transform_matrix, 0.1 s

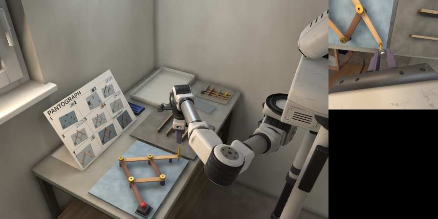R 595 85 140, 1 1 -100, 34 -94 0, 19. Camera 227 890 928, 39 -71 -59, -87 -48 1
matrix: 0.940 0.340 0.005 0.595 0.340 -0.940 0.006 0.085 0.007 -0.004 -1.000 0.140; gripper: 0.019

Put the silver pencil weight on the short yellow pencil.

matrix: 0.937 0.348 -0.003 0.588 0.348 -0.937 0.002 0.094 -0.002 -0.002 -1.000 0.127; gripper: 0.012
